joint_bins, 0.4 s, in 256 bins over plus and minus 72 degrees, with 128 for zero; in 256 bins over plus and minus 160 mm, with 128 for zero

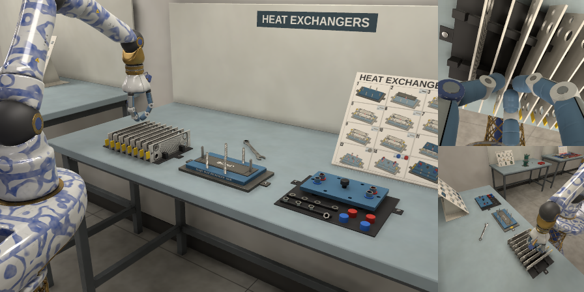R joints -10 30 -26 95 14 57 103, 536 -74 106, 0 -1 -100, -55 -84 1, 9, tips 0 -16 145, 9 5 144, -9 5 144. Torso joints 504. Base. Camera -675 -660 496, 91 23 -35, 24 -97 -1

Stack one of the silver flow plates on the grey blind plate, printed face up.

124 133 134 125 127 124 121 29 128 127 129 131 130 129 126 130 129 128 128 128 128
